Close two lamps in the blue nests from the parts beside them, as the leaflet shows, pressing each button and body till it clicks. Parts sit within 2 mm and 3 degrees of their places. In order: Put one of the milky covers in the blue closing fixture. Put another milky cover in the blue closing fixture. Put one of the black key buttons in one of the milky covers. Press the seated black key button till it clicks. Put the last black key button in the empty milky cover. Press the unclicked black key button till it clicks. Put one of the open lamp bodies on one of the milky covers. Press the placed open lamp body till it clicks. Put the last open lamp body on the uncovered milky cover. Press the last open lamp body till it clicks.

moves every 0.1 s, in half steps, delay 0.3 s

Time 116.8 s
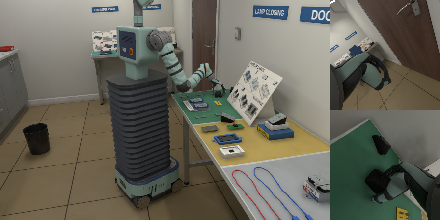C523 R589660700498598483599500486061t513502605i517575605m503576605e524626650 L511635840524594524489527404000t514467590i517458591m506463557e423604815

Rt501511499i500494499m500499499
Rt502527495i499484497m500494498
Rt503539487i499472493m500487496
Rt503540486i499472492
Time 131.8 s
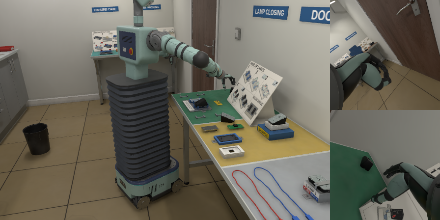C523 R607641687530595508583470547064t513501604i518578606m503578605e548583610 L511635840524594524489527404000t514467590i517458591m506463557e423604815

R535500554510552514500
R531500554508550514500
R525502552504550516500
R519502550502550518500
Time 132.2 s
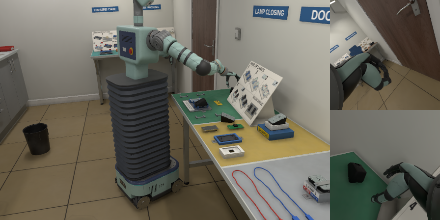C523 R617642699524597507597476509064t513501604i518578606m503578605e552597630 L511635840524594524489527404000t514467590i517458591m506463557e423604814

R513506548500550520500e513506620
R509508544498548520500 Li500501499
R502510536498538518500
R496512526496528514500
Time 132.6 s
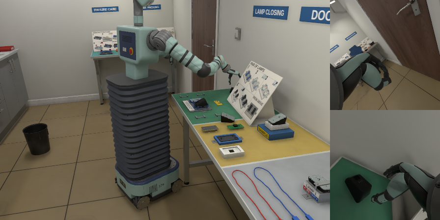C523 R622644710512599504595489471064t513501604i518578606m503578605e555602654 L511635840524594524489527404000t514467590i517458591m506463557e423604814

hold
R496498502500504502500
R498498498
hold
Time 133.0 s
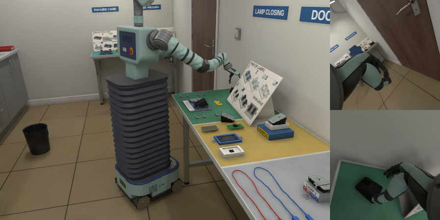C523 R623647717500600500585500448064t513501604i518578606m503578605e556600670 L511635840524594524489527404000t514467590i516458591m506463557e423604815

hold
hold
hold
R498516498500500498500 Li500502499
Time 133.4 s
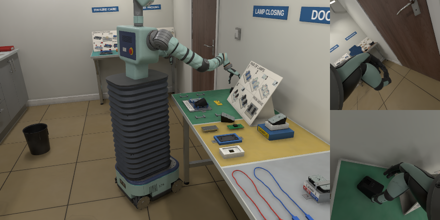C523 R623647717500600500585501447064t513501604i518578606m503578605e556600670 L511635840524594524489527404000t514467590i516458591m506463557e423604814

R498536498
R498542498
R498540498
R498534498
R498526498
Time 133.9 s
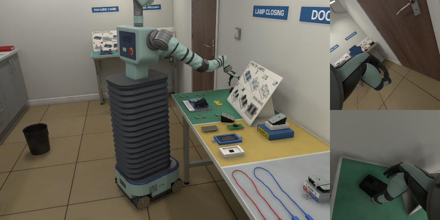C523 R623652717500600500585500447064t513501604i518578606m503578605e555601671 L511635840524594524489527404000t514467590i516458591m506463557e423604814

R498512498
hold
hold
Rt500503500i500498500m500497500
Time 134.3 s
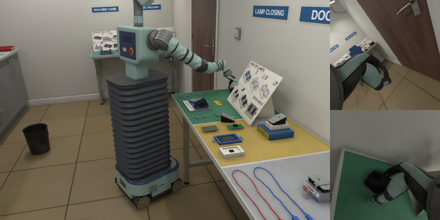C523 R623660717500600500585500447064t513501604i518578606m503578605e554602673 L511635840524594524489527404000t514467590i516458591m506463557e423604815

Rt500509500i500493500m500491500
Rt500512500i500489500m500488500
Rt500512500i500489500m500488500
Rt500510500i500489500m500495500
Rt500507499i500497499m500499499
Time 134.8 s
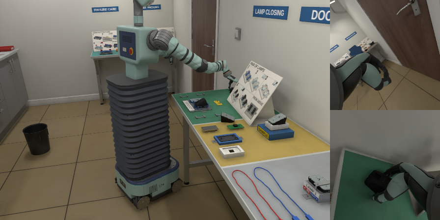C523 R623660717500600500585500447050t513508605i518571606m503570605e554602673 L511635840524594524489527404000t514467590i516458591m506463557e423604815

Rt501524495i499488498m500494498
Rt503538487i499478494m500488496
R498496498t504540485i499474493m501485496
R498488498t504541484i499471491m501482495
R498480498
R498472498
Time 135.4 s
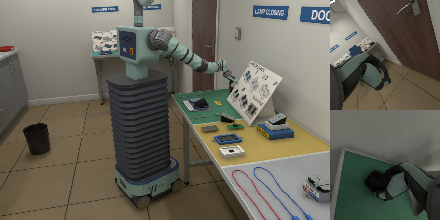C523 R623660717500600500585500447042t513513604i518568605m503568605e554602673 L511635840524594524489527404000t514467590i516458591m506463557e423604815

R498466498i500472492
R498466498
R498472498t504538486i500474493m500484496
R498484498t504537487i499475494
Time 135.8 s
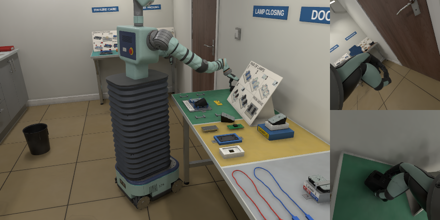C523 R623655717500600500585500447041t513513605i517567605m503567605e554601672 L511635840524594524489527404000t514467590i516458591m506463557e423604814

Rt503536487i499476494m500485496
Rt503535488
Ri500477495m501486497
R496494498500498498500t503534489
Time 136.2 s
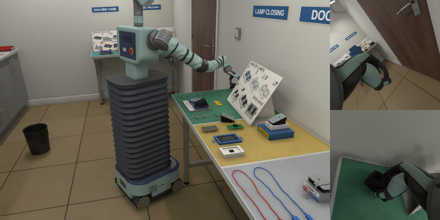C523 R623651717500600500585500447041t513513605i517567605m503567605e554601671 L511635840524594524489527404000t514467590i516458591m506463557e423604814

R490478494502492496500e504502474
R480460486504484490500i500478495
R462458474504470484500t502533490
R448462465504456478500
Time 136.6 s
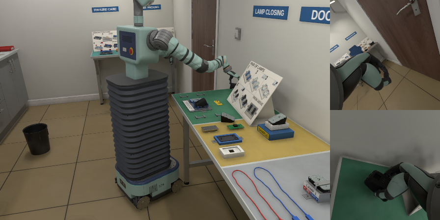C523 R622650717502600501586499450042t513513605i518567605m503567605e555602668 L511635840524594524489527404000t514467590i516458591m506463557e423604815

R440470461502450478500
R436478461500450480500t502532490i499479495m500487496e483486380
R436482461498448480500
R436486461494448482500
